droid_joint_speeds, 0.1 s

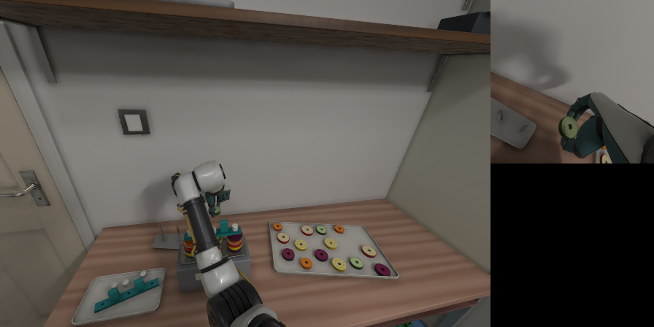R joints 52 -4 80 -23 -96 27, 634 -257 161, -1 1 -100, 83 -56 -1, 37, tips 15 20 124, 24 72 125, 6 72 125, -10 42 57, -22 41 51. Torso joints 292. Base. Camera 112 -51 622, 76 -48 -44, -52 -86 4

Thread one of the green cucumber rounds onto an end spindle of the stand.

[0.22, -0.31, -0.54, -0.01, 0.41, -0.14, 0.77, 0.000, 0.000, 0.000, 0.000, 0.000, 0.000, 0.000, 0.000, 0.000, 0.000, 0.000, 0.000, 0.000, 0.000, 0.000, 0.000, 0.000, 0.000, 0.00]
